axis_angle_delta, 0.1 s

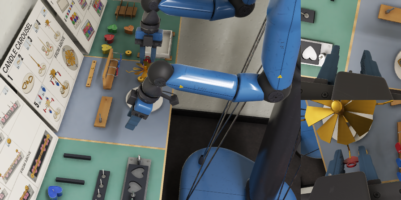R 421 -74 950, 1 25 -97, 100 0 1, 28. L 434 230 958, 37 0 -93, 2 -100 1, 40. Base. Camera 296 1131 1954, 6 -71 -70, -99 -12 3

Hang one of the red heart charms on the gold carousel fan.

right position: 0.0 0.0 0.0; gripper: 2.5
left position: 0.2 1.3 -0.5; rotation: 0.16 -0.14 0.98 3.4
base: 0.0 0.0 0.0
